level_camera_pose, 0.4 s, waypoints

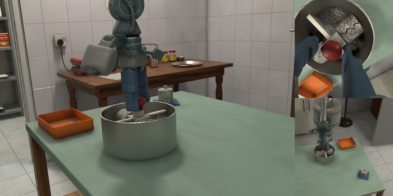R -46 204 740, 1 100 0, -38 0 -92, 57. Camera 1101, -1 24 97, 100 5 0
R489551435501600500462500408057

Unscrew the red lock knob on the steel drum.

R485551440501600499402501480057
